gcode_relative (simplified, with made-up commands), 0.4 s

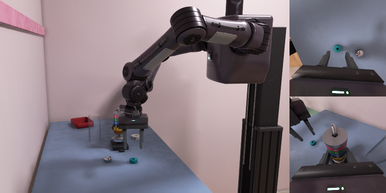R 549 -21 87, 50 65 -58, 79 -61 0, 47. L 500 154 70, 0 0 -100, 100 -5 0, 50. Base. Camera 577 1167 452, -12 -98 -18, -99 12 1

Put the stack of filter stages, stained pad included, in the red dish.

T1 G91 G1 X0.2 Y-0.4 Z64.7 A0.0 B0.0 C0.0 S37.5
T2 G91 G1 X0.0 Y0.0 Z0.0 A0.0 B-0.3 C-47.7 S49.7
